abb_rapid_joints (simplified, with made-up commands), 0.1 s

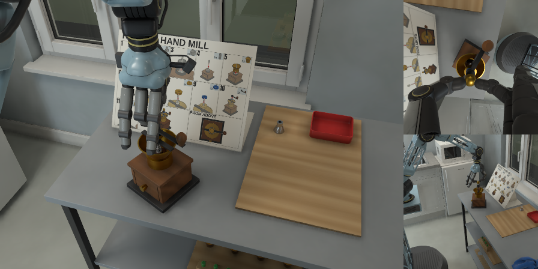R joints 31 29 41 103 -23 56 -167, 695 0 239, 0 0 -100, -99 -11 0, 16, tips 0 -22 158, 30 104 173, 0 18 160, -30 95 176. Torso joints 520. Base. Camera 107 -351 769, 70 28 -66, 35 -94 -3
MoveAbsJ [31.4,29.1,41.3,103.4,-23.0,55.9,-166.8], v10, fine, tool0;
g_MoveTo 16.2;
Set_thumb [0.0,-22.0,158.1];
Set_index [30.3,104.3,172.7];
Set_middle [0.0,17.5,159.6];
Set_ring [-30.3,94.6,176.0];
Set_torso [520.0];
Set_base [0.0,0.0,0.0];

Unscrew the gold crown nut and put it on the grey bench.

MoveAbsJ [31.1,27.3,41.2,103.4,-21.2,57.0,-163.3], v100, fine, tool0;
g_MoveTo 1.1;
Set_thumb [0.0,-16.5,155.4];
Set_index [30.3,107.6,170.4];
Set_middle [0.0,7.7,155.2];
Set_ring [-30.3,94.2,176.1];
